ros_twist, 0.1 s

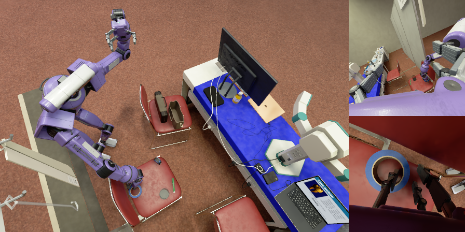R 520 -323 469, -19 -28 -94, -82 57 0, 45. L 325 313 1404, 46 -88 -7, -88 -45 -12, 128. Camera 771 -458 2215, -4 46 -89, 96 26 9

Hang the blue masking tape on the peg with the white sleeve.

right_twist: {linear: {x: 0.000, y: 0.000, z: 0.000}, angular: {x: 0.00, y: 0.00, z: 0.00}}
right_gripper: {position: 0.005}
left_twist: {linear: {x: 0.000, y: 0.000, z: 0.000}, angular: {x: 0.00, y: 0.00, z: 0.00}}
left_gripper: {position: 0.128}
